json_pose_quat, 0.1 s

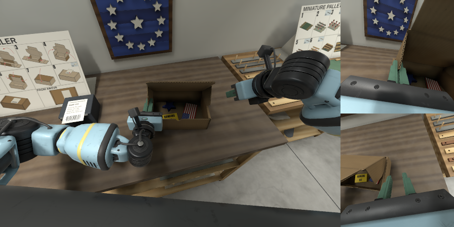R 547 -190 172, 58 19 -79, 35 -94 3, 28. L 542 110 108, 99 4 -9, 4 -100 -1, 2. Base. Head 4 53. Camera 184 4 511, 61 4 -79, 7 -100 0
{"right": {"position": [0.547, -0.190, 0.172], "rotation": [0.043, -0.931, -0.174, -0.318], "gripper": 0.028}, "left": {"position": [0.542, 0.110, 0.108], "rotation": [0.019, -0.738, -0.011, -0.674], "gripper": 0.002}, "base": [0.000, 0.000, 0.000], "head": [0.071, 0.919]}

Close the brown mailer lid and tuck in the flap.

{"right": {"position": [0.565, -0.189, 0.196], "rotation": [0.059, -0.918, -0.295, -0.258]}, "left": {"position": [0.543, 0.112, 0.105], "rotation": [0.021, -0.743, -0.014, -0.669], "gripper": 0.000}, "head": [0.074, 0.918]}
